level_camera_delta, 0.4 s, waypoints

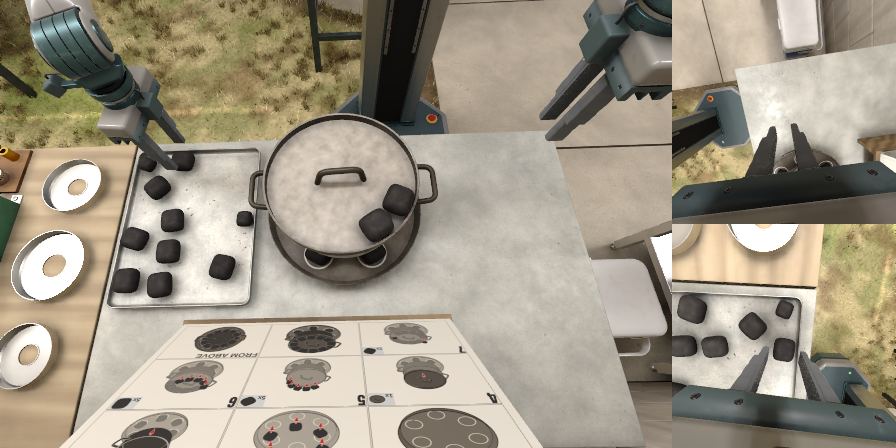R -364 567 376, 0 100 0, 8 0 100, 55. L 313 400 303, 0 100 0, 2 0 -100, 27. Camera 1426, -3 94 34, 100 3 0

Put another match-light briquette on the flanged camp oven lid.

R500532501500500500500 L500500500
